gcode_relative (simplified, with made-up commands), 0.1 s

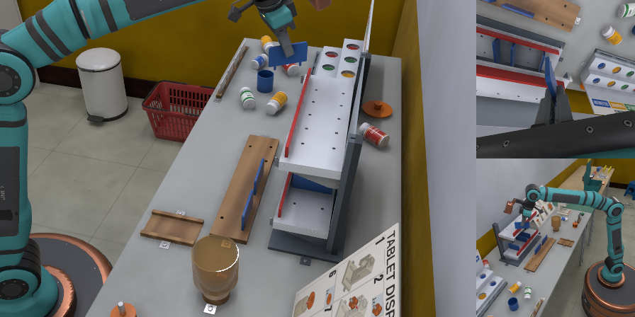R 639 476 344, 31 21 -93, -60 80 -2, 5. Base. Camera 890 -531 868, -26 72 -64, 93 36 2

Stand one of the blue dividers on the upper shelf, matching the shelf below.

G91 G1 X16.4 Y1.0 Z2.2 A0.1 B0.1 C-4.2 S0.0
